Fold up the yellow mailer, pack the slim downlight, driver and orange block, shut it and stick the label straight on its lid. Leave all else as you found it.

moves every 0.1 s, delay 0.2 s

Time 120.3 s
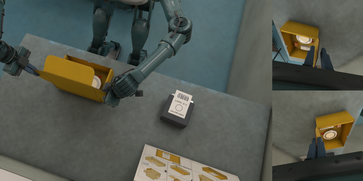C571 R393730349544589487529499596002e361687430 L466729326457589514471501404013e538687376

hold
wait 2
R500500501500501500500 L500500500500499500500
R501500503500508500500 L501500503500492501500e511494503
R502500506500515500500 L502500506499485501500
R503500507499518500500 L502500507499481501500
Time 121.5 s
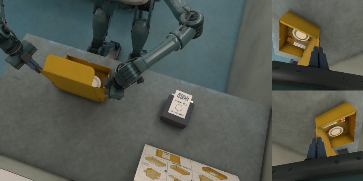C571 R394730353537589472558501581002e354684440 L466729330454589498502499400002e549682380

R505500505500519500500 L498499507500481501500
R506501505500519500500 L498499507499481501500
R506501505500519500500 L497499507499481501500
R506501504500519500500e505485503 L497499507499481501500e498484506
R506501504500519500500 L496500507500481501500e495482506
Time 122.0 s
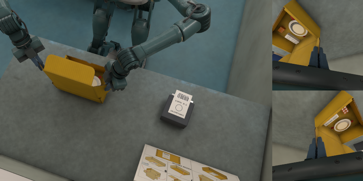C571 R397730355525588460583502556002e352679445 L466729334457588481537498407002e554677384

R507501504500519500500 L496499506500481501500
R507501503500519500500 L496500506500481501500
R507501503500519500500 L495500506500481501500
R507501502500519500500 L495500506499481501500
R507501502500519499500 L495499505499481501500
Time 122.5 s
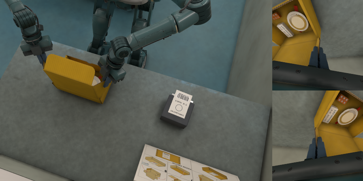C571 R401730357512587452596502527002e355672446 L464729337464588468564498423002e551669386

R507501501500519499500 L494500504500481502500
R507501501500519500500 L494500504500481502500
R507502500500519499500 L494500504500481502500
R507502500499519499500 L494499504499481502500
R507501499499519499500 L494499503499481502500e477488503
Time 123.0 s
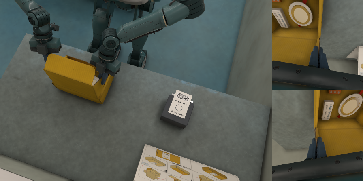C571 R405730358495586450600501493002e362666441 L461729340476587456587499450002e543663387

R506502500499518500500 L495500502499482502500e478490503
R505504503494511501500 L498503505494488503500e491497501
R503508508488504504500e505492503 L502506508488495504500e503502499
R502509510485501505500e503493504 L504508510485499505500e505502500
R501510510485501505500 L504509510485500505500e501502499
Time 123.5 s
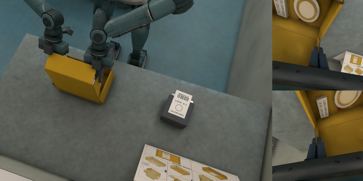C571 R408730358480585451592499461002e370661436 L458730342489585448598501481002e533658388

R501511509485501505500 L504510510486499505500e500507495
R501512509485501505500 L503511509486499505500e498515490
R500513508485501505500 L503511508486499504500e494516489
R500512508486501504500 L502510507486499504500e490513490
R500508505492501502500 L501506504492499503500e492507495
